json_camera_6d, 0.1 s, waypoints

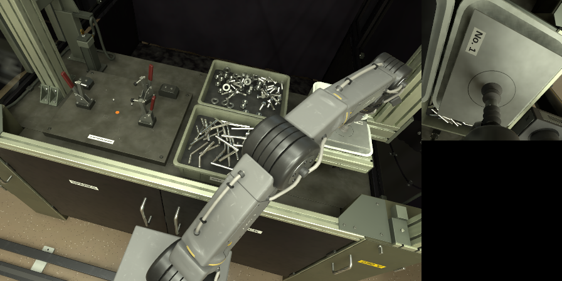R 376 -33 759, -8 58 81, 43 75 -49, 0. Base. Camera 1553, 7 -58 -81
{"arm": {"position": [0.376, -0.033, 0.759], "rotation": [0.898, -0.315, 0.307, 0.434, 0.753, -0.495], "gripper": 0.000}, "base": [0.000, 0.000, 0.000]}

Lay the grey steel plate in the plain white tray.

{"arm": {"position": [0.374, -0.028, 0.766], "rotation": [0.895, -0.322, 0.310, 0.440, 0.752, -0.490], "gripper": 0.000}, "base": [0.000, -0.001, 0.000]}
